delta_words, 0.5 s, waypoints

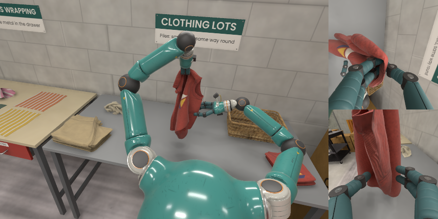R 204 551 902, -92 34 21, 22 0 98, 52, tips 0 -35 145, 12 34 147, -12 35 147. L 122 318 903, 15 71 69, 15 -71 69, 0, tips 0 5 146, 12 -6 147, -12 -5 148. Base. Camera 828, 2 52 85, 100 -4 0

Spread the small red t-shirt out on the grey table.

R left 11 down 4 away 1 tipaway 0t500499500i500500500m500500500 L right 0t500472482i500522489m500524486 B500500500
